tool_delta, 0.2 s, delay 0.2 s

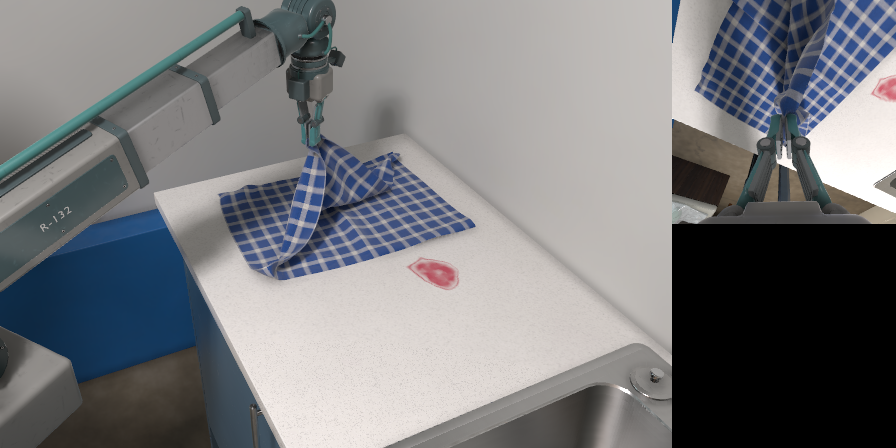R -42 622 1160, 1 100 0, 88 -1 -48, 2. Base. Camera 1726, 0 58 82, 100 -1 0

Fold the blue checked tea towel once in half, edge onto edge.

R499396532501500529499 B500500500
